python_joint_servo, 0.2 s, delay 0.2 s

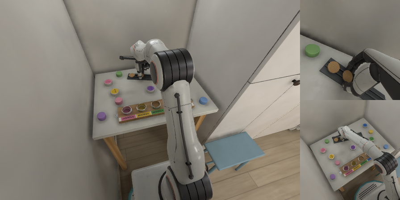R joints -2 32 82 -32 37 26, 806 4 27, 0 0 -100, 95 -30 0, 41, tips 21 34 177, 34 98 178, 9 97 178, -14 57 92, -30 56 84. Torso joints 417. Camera 18 137 622, 65 -17 -75, -25 -97 0
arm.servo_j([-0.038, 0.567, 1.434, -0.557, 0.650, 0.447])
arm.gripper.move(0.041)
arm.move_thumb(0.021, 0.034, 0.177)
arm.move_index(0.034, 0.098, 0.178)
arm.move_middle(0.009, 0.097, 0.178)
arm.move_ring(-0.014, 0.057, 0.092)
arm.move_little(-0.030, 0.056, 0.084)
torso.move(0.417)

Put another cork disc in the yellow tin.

arm.servo_j([-0.041, 0.532, 1.432, -0.549, 0.695, 0.411])
arm.gripper.move(0.026)
arm.move_thumb(0.022, 0.043, 0.175)
arm.move_index(0.033, 0.092, 0.177)
arm.move_middle(0.009, 0.093, 0.177)
arm.move_ring(-0.014, 0.058, 0.085)
arm.move_little(-0.029, 0.057, 0.078)
